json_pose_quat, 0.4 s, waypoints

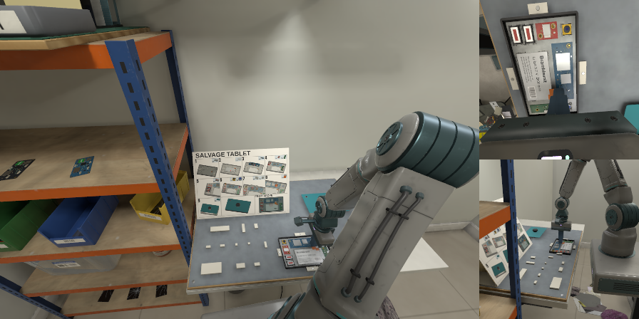R 336 -207 34, 1 -1 -100, 100 -7 1, 0. Base. Camera 6 138 732, 79 -12 -60, -16 -99 0
{"arm": {"position": [0.336, -0.207, 0.034], "rotation": [0.006, 0.732, 0.682, -0.001], "gripper": 0.000}, "base": [0.000, 0.000, 0.000]}

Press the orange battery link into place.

{"arm": {"position": [0.336, -0.207, 0.037], "rotation": [0.002, 0.735, 0.678, 0.002]}}
